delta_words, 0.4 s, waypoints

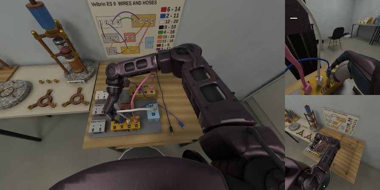R -98 434 151, 44 76 -49, -74 0 -67, 1, tips 13 30 104, 14 49 106, 6 38 53, -9 36 47, -18 35 43. Base. Head -5 57. Camera 514, 0 84 54, 100 0 0

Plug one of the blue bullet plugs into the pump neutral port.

R right 1 down 8 away 1 close 1t502517493i503481492m500500500r500499500l500500500 B500500500 E499500
